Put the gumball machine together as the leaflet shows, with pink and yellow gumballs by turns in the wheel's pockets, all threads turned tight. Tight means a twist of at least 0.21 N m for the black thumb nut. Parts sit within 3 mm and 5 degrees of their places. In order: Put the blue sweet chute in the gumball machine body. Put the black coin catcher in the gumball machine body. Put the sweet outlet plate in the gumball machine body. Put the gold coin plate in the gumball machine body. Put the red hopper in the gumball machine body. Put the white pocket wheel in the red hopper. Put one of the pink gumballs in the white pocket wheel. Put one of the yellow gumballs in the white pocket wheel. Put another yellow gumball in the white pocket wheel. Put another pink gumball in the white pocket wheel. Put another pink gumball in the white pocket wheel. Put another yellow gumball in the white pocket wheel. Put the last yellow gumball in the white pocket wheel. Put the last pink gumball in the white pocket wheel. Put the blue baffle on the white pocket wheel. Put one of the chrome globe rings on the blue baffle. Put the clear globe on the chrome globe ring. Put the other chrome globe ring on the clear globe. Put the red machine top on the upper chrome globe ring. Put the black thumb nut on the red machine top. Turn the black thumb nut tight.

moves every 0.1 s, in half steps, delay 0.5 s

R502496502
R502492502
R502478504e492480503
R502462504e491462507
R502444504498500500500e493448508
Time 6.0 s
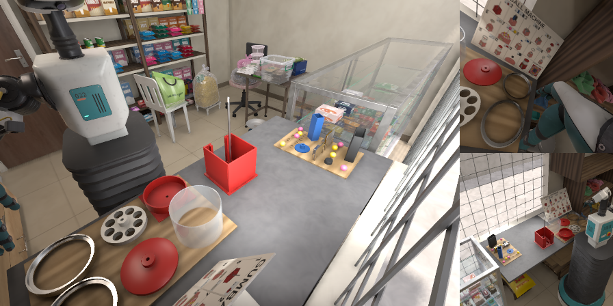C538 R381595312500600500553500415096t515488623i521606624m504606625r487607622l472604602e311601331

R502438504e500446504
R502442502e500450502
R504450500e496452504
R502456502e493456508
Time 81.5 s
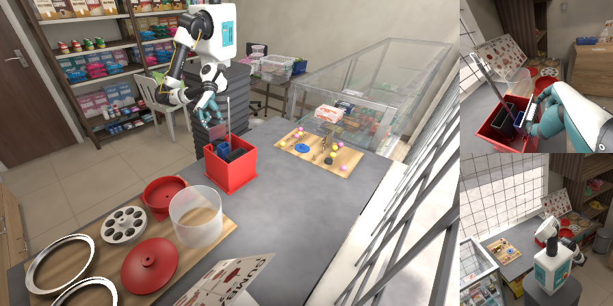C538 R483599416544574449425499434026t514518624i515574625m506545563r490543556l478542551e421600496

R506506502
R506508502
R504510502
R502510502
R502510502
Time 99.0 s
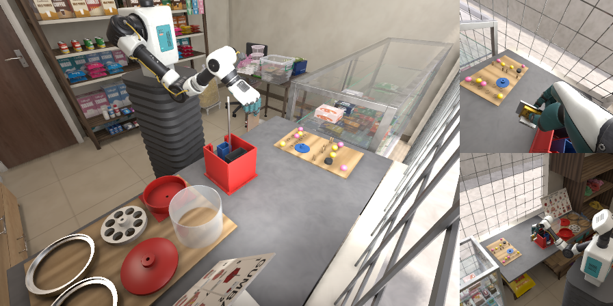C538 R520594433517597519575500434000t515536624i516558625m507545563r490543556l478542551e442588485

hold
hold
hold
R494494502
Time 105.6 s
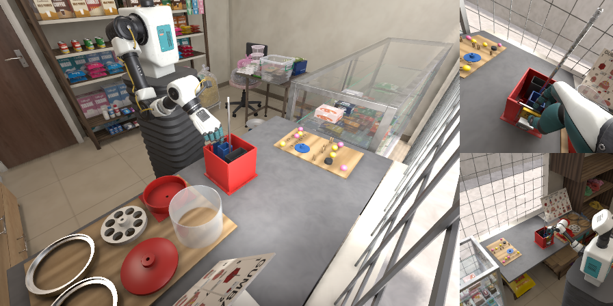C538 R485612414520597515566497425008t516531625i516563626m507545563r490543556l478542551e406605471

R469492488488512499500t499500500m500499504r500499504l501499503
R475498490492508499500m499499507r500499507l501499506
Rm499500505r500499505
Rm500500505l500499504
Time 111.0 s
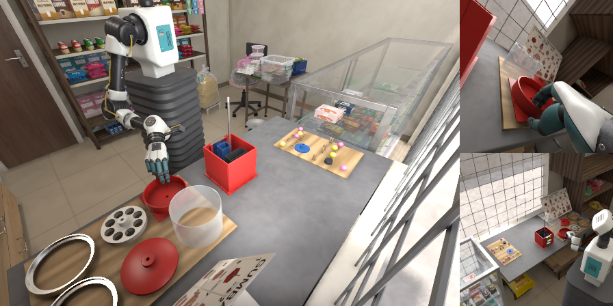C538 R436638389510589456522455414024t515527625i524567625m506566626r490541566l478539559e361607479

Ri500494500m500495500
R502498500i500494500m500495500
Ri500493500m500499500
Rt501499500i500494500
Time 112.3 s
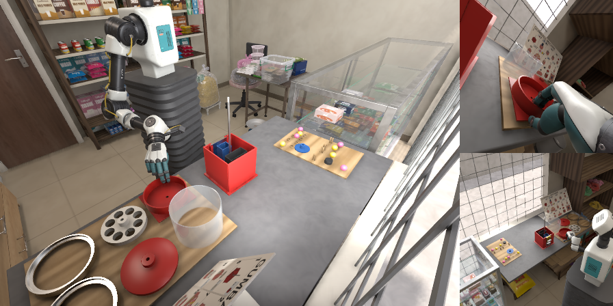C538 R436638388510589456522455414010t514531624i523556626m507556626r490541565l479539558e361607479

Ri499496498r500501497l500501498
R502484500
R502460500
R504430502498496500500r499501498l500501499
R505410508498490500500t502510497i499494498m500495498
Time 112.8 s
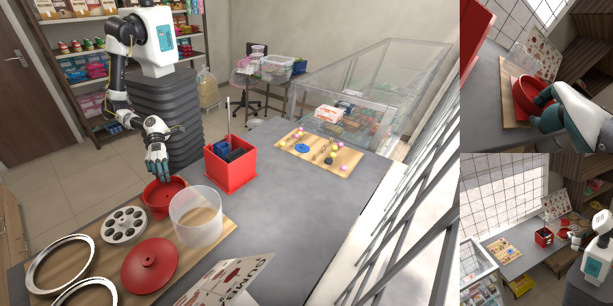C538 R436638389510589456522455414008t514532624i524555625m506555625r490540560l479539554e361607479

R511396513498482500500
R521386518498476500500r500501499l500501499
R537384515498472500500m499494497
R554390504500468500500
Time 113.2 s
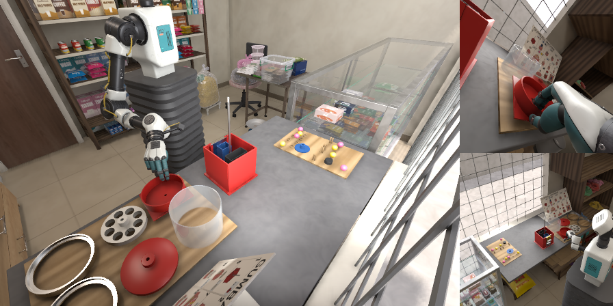C538 R436634388511589456522455414001t515536623i523554625m506552624r490541558l479540552e360607478

R565394493500464500500
R569398485500460500500
R570398481500458500500
R568396483500458500500
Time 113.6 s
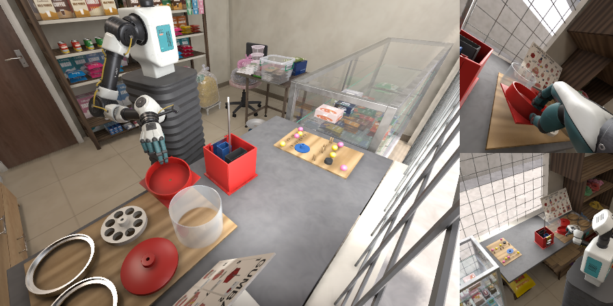C538 R439614391516589457533454418002t515536623i524554625m507554625r490542556l478541551e354601470

R565394485500458500500
R561396487500458498500
R555398486500458498500
R547400486500458496500
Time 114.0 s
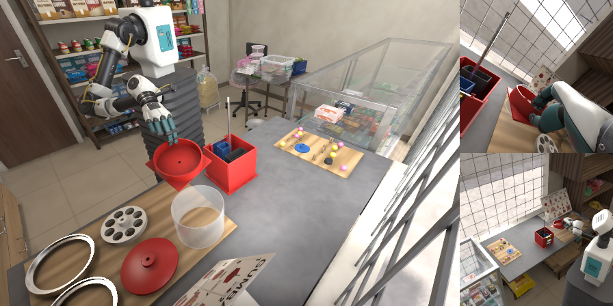C538 R451594389526589463553455428002t515536623i524555625m506552625r490542556l478542551e355592454

R541410489500458496500
R534420497500460496500
R530432506500458496500
R525448518500458498500
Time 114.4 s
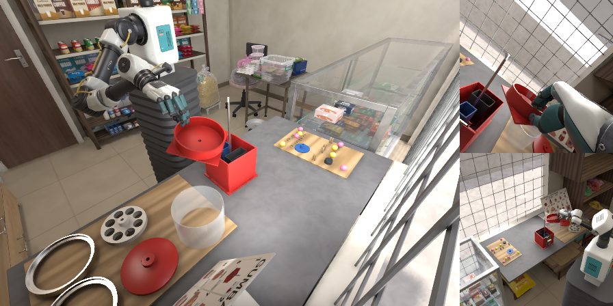C538 R464574386535590472571456446002t514536623i524554625m506553625r490542556l478542551e362581440

R520466526498458500500
R517480533498458500500
R517492535500458500500
R517498539500456498500
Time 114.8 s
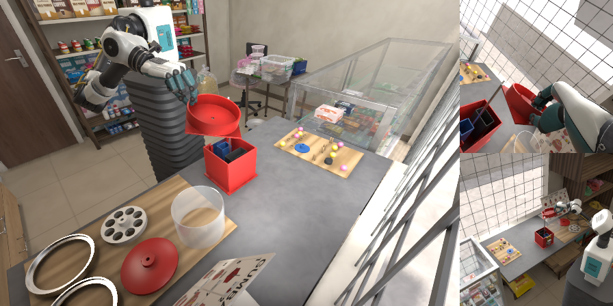C538 R472558385542589484583455468002t514536623i524554625m506553625r490542556l478542551e372573431

R515500537500460498500
R512502531500466500500
R508500523500476500500
hold
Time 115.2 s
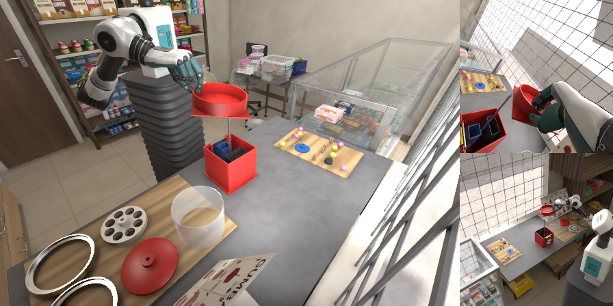C538 R476553390545589497589455496002t515536623i524554625m506552625r490542556l478542551e381568427

hold
hold
hold
R500496504
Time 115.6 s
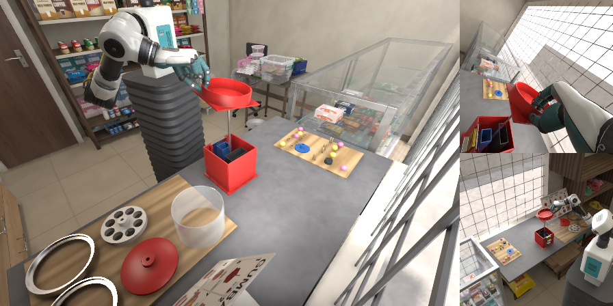C538 R478554396544589507588455516002t515536623i524553625m506552625r490542556l478542551e385568427

R500496506
hold
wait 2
R498498504500498496500
R498502502503496490500
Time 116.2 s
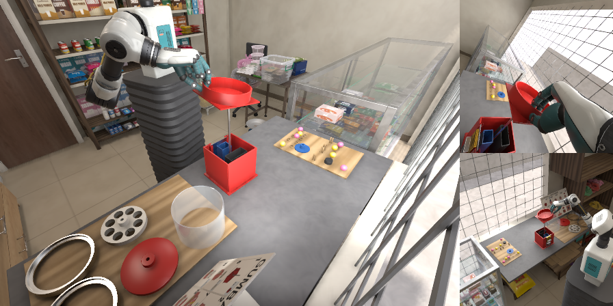C538 R479554397544589509587455518002t515536623i524553625m506552625r490542556l478542551e387568427

R498506500503492486500
R500508498503492484500
R500508500503492484500
R500508500503492484500
R500506500503494488500
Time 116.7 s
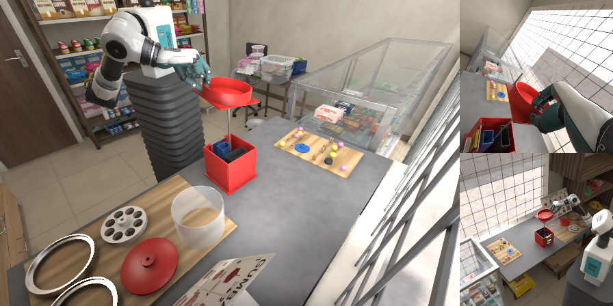C538 R479554397546588509586453519002t515536623i524553625m506552625r490542556l478542551e385568427

R498502504
R498498504
R498498502t501508498m499495497r500501500
R500496500
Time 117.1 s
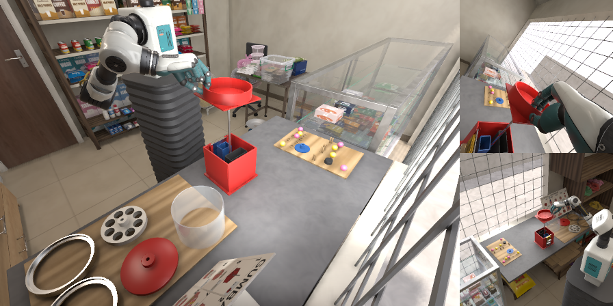C538 R479556397553584513581446522002t515536623i524553625m506552625r490542556l478542551e382568427

R502496502
R502496504
R501498508
hold
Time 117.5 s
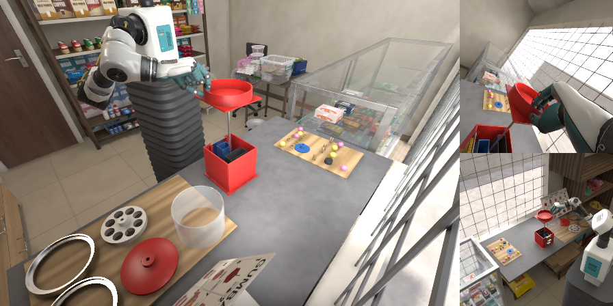C538 R479557396557581516578441523002t515536623i524553625m506552625r490542556l478542551e380568427

R498498504
R496500502
R498504502
hold
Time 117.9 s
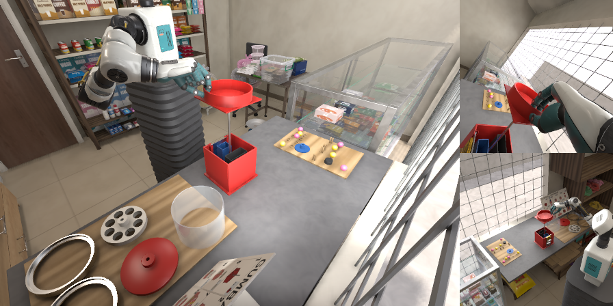C538 R479557396556581516578441523002t515536624i524553625m505552625r490543556l478542551e381568427

R500500504
hold
hold
hold
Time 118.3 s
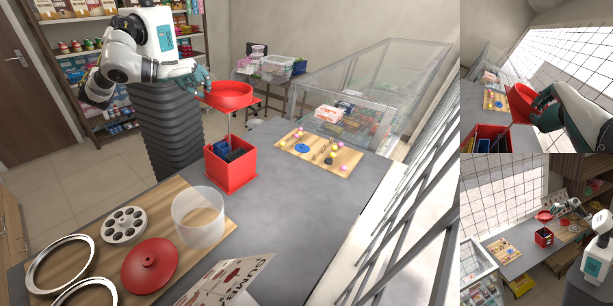C538 R479558396556581516578441523002t515536624i524553625m505552625r490543556l478542551e380568427

hold
hold
R498492504
hold
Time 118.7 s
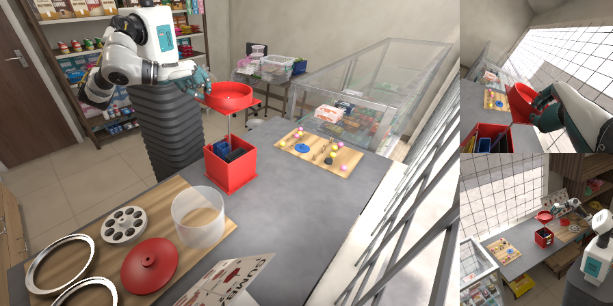C538 R479559396556581516578441523002t515536624i524553625m505552625r490543556l478542551e380569428

R500496504
Rm500494496
hold
hold
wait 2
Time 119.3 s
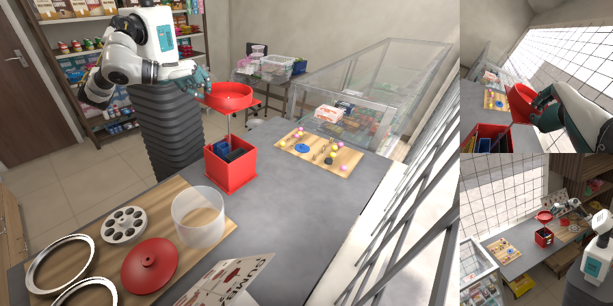C538 R479559396556581516578441523002t515536624i524554625m505552625r490543556l478542551e380568428

R498498502500500498500
R498514502503502492500
R496536500505502488500
R498558502
R498568502502500496500
R500574504
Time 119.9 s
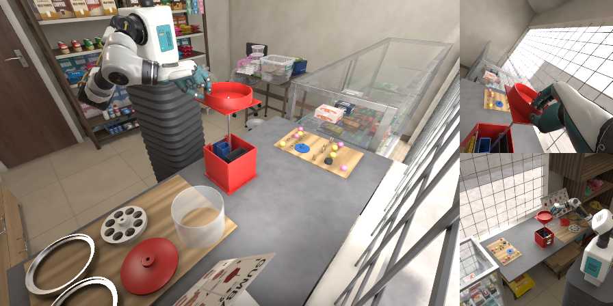C538 R479559396556581516578441523002t515536624i524553625m506552624r490543556l478542551e380569428

R500574504t500507498
R500574504
R500574504
R500576504
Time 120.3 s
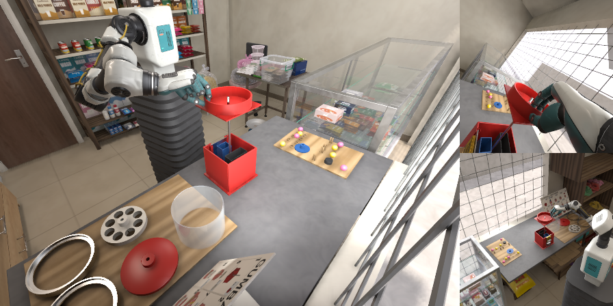C538 R479566396560578517575437521002t515536624i524553625m506553624r490543556l478542551e376570429

R500572504
R500570504
R500562502
R500544502
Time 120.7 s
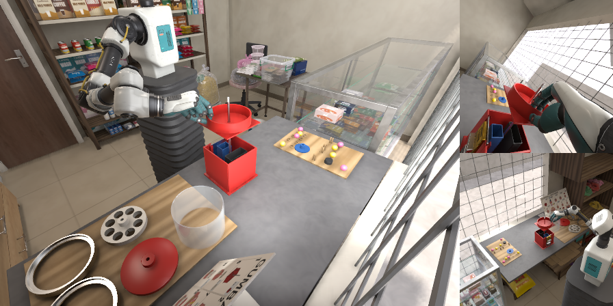C538 R479581396561577518575437521002t514536624i524553625m506553624r490543556l478542551e375576432

R498528504
R498512504
hold
hold
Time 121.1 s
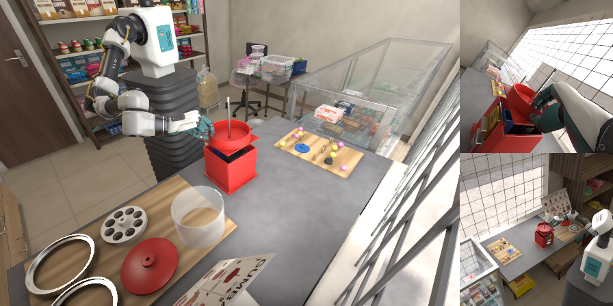C538 R479597396561577518575437521002t514536624i524553625m506553624r490543556l478542551e376581436

hold
Rt500504499i499498499m500497498
Rt499500500i500499500m500499500
Rt500498500i500502500m500502500
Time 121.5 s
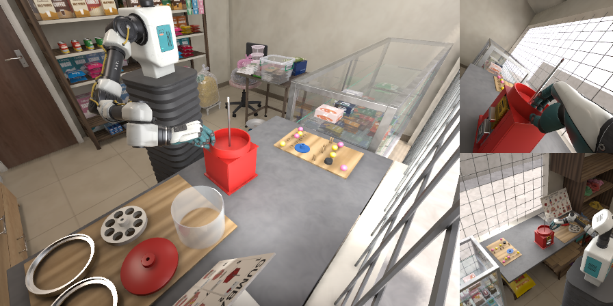C538 R479605396561577518575437521002t514536624i524553625m506552624r490543556l478542551e378583438

Rt500496500i500504500m500504500
R500496504t500496500
Rm500503500
Rt501500500i500504500m500505500r500498503l500499503
Ri500504500r500497504
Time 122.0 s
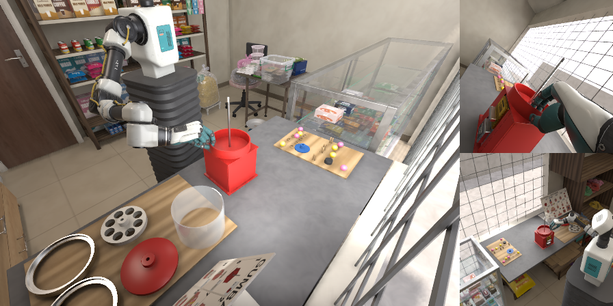C538 R479604396561577518575437521004t514535624i524554625m506553625r490543556l478542551e378583438

Rr500498507l501498506
Rm500502501l500499503
Rr500500504
Rr500500502l500500502
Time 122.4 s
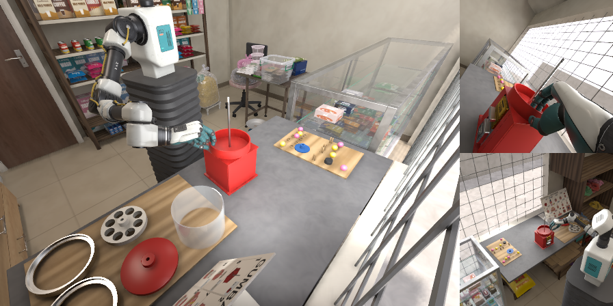C538 R479604396561577518575437521012t514531624i523558625m506558625r490543556l478542551e378583438

Rt500499501r500500502
R500492502r500500502
R500472502l500500502
R500452502
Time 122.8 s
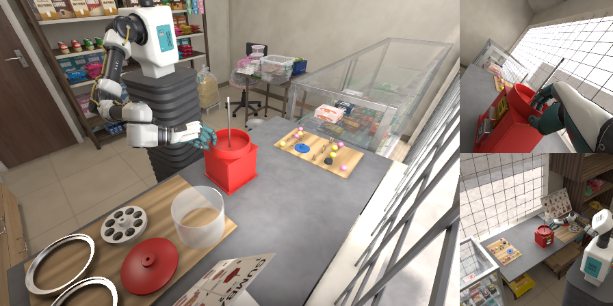C538 R479604396561577518575437521015t515532624i523562625m506562625r490540563l478540556e378583438

R498454502504504502500l501500501
R498468502508508505500
R498484502506508502500
hold
hold
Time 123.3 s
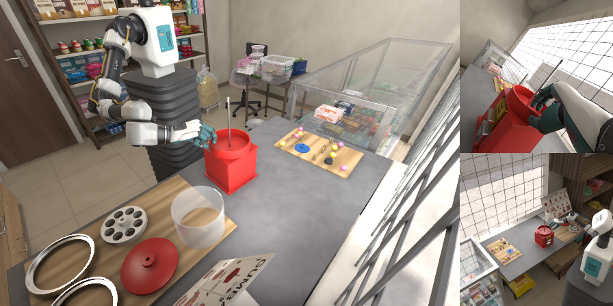C538 R479600396561577518575437521016t515531625i523562625m506562626r490540566l478540559e377582437

R500496502500500500500
hold
Rt500499500i500503501m500500499
Rt500490502i499513503m500493494
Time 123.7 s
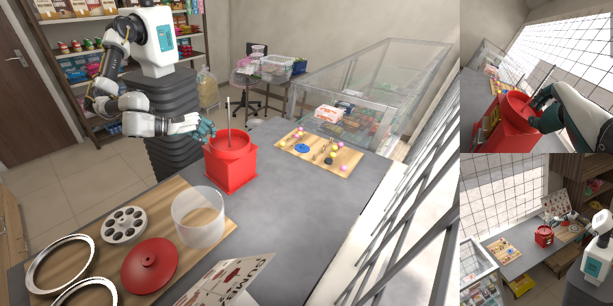C538 R479596396560578518576437515016t515531625i523562625m506562626r490540566l479540559e375581436

Rt500475502i498528503m499482476
Rt501464499i495536499m500481460
Rt501468496i495529495m500492462
Rt500480496i494516495m501498477
hold
Ri498505498m501500495
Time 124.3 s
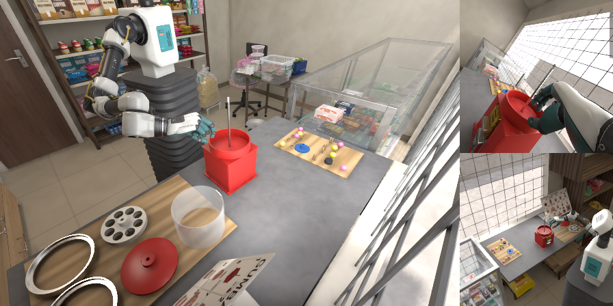C538 R479596396560578518576437515024t515525626i523571627m506557621r490540566l479540559e375581436

hold
R498498500502502502500t500512501i499493500
R485504487506510506500t500517502i499488501
R472512474509518511500t500515501i500488500
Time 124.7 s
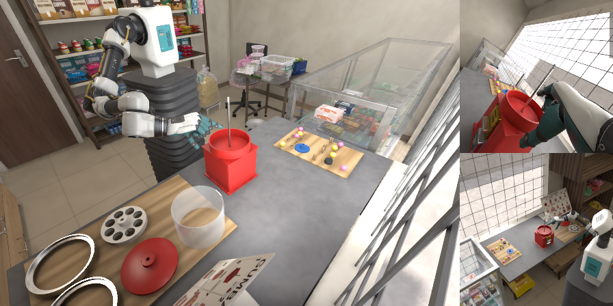C538 R479596396560578518576437515068t515489623i516601625m506543578r490540566l479540559e375581436

R459518461515526513500t500512500i500490500
R453520456517530513500t500511500i500490500
R448520452519532516500t500512500i500488500
R450520452519532516500t500501500i501500500
R448522452519532516500t501505500i501496500m500500499r500500499l500500499
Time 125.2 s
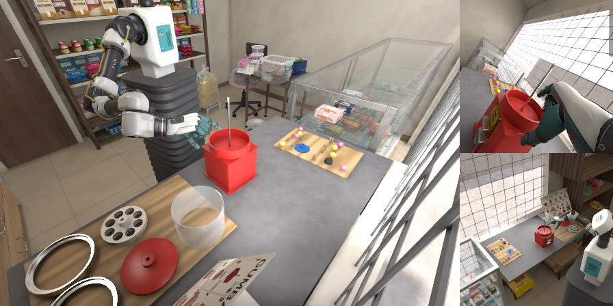C538 R478597395559578518578438512056t515498624i515595626m507543575r490540566l479540559e374581436

R447522454517532515500t500502500i500496500m499500500r499500500l500499500
R447522454517532513500i499495500r499500500
R445522454517534513500r500500501
R445522454517534513500t500506499i500494499m500500499r501500499
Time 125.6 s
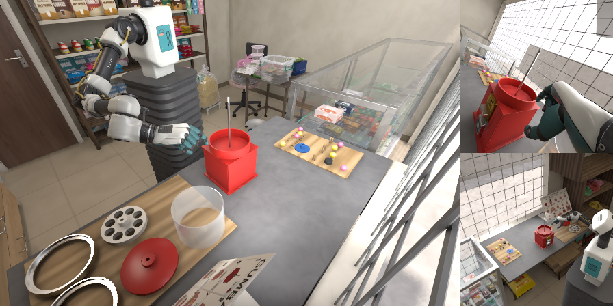C538 R469601386555582516583446491034t515513625i515581626m507543575r490540566l479540559e366577435

R443522453517534513500t500500499i500498500m501500500r501500500
R443522453517534511500t500504499i500495499m500500499r500500499
R439522455517534511500t500499500i500502500m500500501r500500501
R439522455515536511500
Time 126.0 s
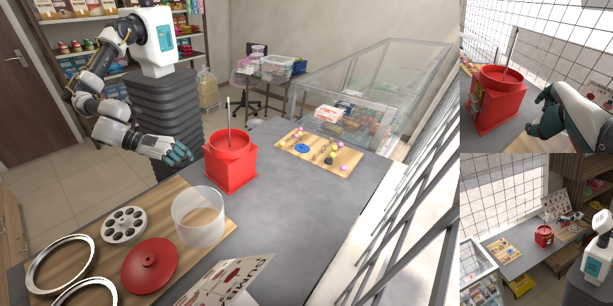C538 R458606376550585515583457466029t515516625i515577626m506543574r490540566l479539559e360573434

R439522457515536511500
R439522457515536509500
R439520459515534509500
R437520459515536509500
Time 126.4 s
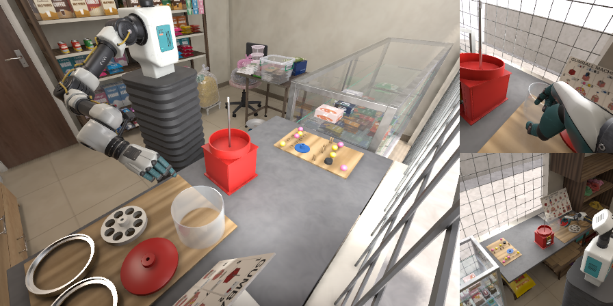C538 R447612366546587515576469443025t515519624i515574625m506543574r490540566l479539559e355570434

R437520461513536509500
R437520463513538509500
R438518467511536509500
R446516472510532507500
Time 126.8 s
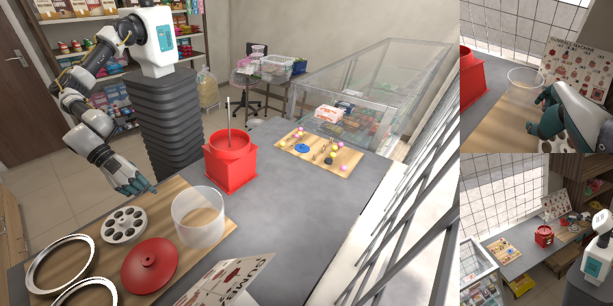C538 R433617355544589514559483421025t515519624i515575625m506543575r490540567l479539559e352568434

R457512481508524507500
R477504490504514504500
hold
hold
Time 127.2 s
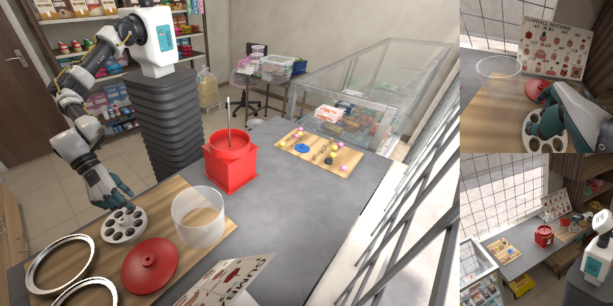C538 R420622347542590512538495408025t515519624i515575625m506543575r490540567l479539559e352568435

hold
hold
hold
R502498504
